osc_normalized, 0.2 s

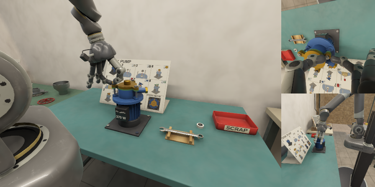R 424 200 202, 19 -18 -97, -24 95 -22, 13, tips 0 -19 158, 30 124 158, 0 17 160, -30 124 157. Camera 104 -285 371, 66 66 -36, 70 -71 -2

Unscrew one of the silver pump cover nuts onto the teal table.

[-0.001, 0.002, 0.000, 0.103, -0.113, -0.566, 0.83, 0.000, 0.000, 0.000, 0.000, 0.000, 0.000, 0.000, 0.000, 0.000, 0.000, 0.000, 0.000]
